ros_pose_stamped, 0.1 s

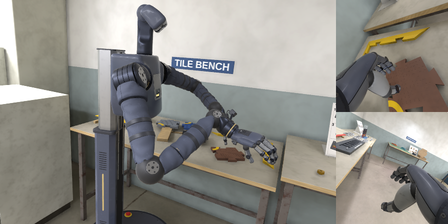R 574 -201 184, 50 2 -87, 76 -48 43, 70, tips 15 4 124, 21 89 125, 4 89 126, -12 89 121, -28 91 108. L 499 245 69, 3 -4 -100, -90 -43 -1, 40, tips 15 -19 125, 21 -74 126, 4 -74 126, -13 -75 122, -28 -83 110. Base. Camera 380 -1031 530, -19 95 -24, 98 21 6
right_pose: {position: {x: 0.5745, y: -0.2007, z: 0.1838}, orientation: {x: 0.831, y: 0.492, z: 0.227, w: 0.123}}
right_gripper: {position: 0.0698}
right_thumb: {thumb_x: 0.0148, thumb_y: 0.0042, thumb_z: 0.1244}
right_index: {index_x: 0.0206, index_y: 0.0889, index_z: 0.1253}
right_middle: {middle_x: 0.0041, middle_y: 0.0890, middle_z: 0.1255}
right_ring: {ring_x: -0.0124, ring_y: 0.0894, ring_z: 0.1215}
right_little: {little_x: -0.0277, little_y: 0.0912, little_z: 0.1083}
left_pose: {position: {x: 0.4986, y: 0.2446, z: 0.0687}, orientation: {x: 0.845, y: -0.534, z: 0.026, w: 0.009}}
left_gripper: {position: 0.0402}
left_thumb: {thumb_x: 0.0154, thumb_y: -0.0186, thumb_z: 0.1248}
left_index: {index_x: 0.0212, index_y: -0.0736, index_z: 0.1257}
left_middle: {middle_x: 0.0039, middle_y: -0.0739, middle_z: 0.1264}
left_ring: {ring_x: -0.0126, ring_y: -0.0750, ring_z: 0.1218}
left_little: {little_x: -0.0280, little_y: -0.0828, little_z: 0.1098}
base: {forward: 0.0000, left: 0.0000, turn_left: 0.000}

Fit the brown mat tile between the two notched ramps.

right_index: {index_x: 0.0205, index_y: 0.0891, index_z: 0.1253}
right_middle: {middle_x: 0.0041, middle_y: 0.0892, middle_z: 0.1255}
right_ring: {ring_x: -0.0124, ring_y: 0.0896, ring_z: 0.1215}
right_little: {little_x: -0.0276, little_y: 0.0905, little_z: 0.1082}
left_pose: {position: {x: 0.4918, y: 0.2442, z: 0.0566}, orientation: {x: 0.870, y: -0.493, z: 0.026, w: 0.008}}
left_gripper: {position: 0.0887}
left_thumb: {thumb_x: 0.0154, thumb_y: 0.0084, thumb_z: 0.1248}
left_index: {index_x: 0.0212, index_y: -0.1016, index_z: 0.1257}
left_middle: {middle_x: 0.0039, middle_y: -0.1019, middle_z: 0.1254}
left_ring: {ring_x: -0.0126, ring_y: -0.0970, ring_z: 0.1228}
left_little: {little_x: -0.0280, little_y: -0.1008, little_z: 0.1048}
